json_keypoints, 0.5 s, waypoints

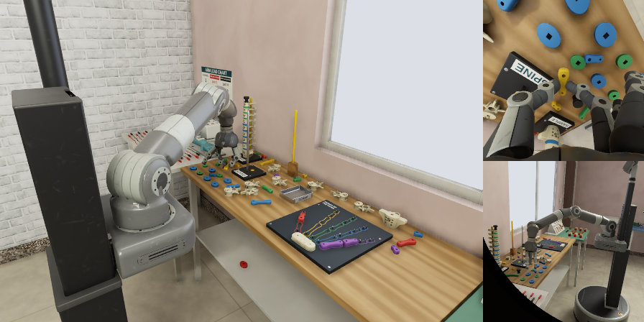R 635 521 63, 7 9 -99, -60 80 3, 8, tips 0 -18 176, 30 113 166, 0 14 178, -30 113 166. Base. Camera -127 -684 644, 53 76 -37, 82 -58 0
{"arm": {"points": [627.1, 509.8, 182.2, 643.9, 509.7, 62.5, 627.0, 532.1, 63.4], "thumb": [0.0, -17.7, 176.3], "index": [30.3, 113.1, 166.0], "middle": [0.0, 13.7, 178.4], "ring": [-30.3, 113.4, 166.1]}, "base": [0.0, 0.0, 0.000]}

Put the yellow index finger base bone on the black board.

{"arm": {"points": [644.3, 324.0, 188.6, 658.9, 324.0, 69.0, 649.4, 341.7, 69.5], "thumb": [0.0, -14.2, 175.3], "index": [30.3, 113.2, 165.9], "middle": [0.0, 8.2, 176.6], "ring": [-30.3, 113.3, 166.2]}}
